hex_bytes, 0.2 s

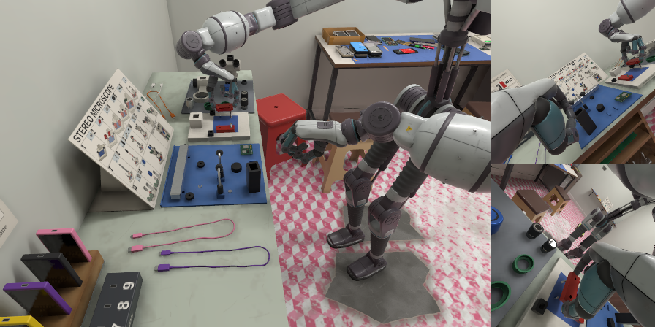R -90 592 1060, 2 95 -31, 100 -1 5, 42, tips 20 15 153, 22 100 155, 9 56 79. L 125 532 646, -42 91 8, 89 42 -18, 0, tips 24 -48 133, 28 -65 135, 9 -55 85. Base. Camera 1478, 0 65 76, 100 1 0

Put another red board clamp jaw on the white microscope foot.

80D804818800800800C48800800800800800800800800800800800800800800800FFF800800800800800800800800800800800800
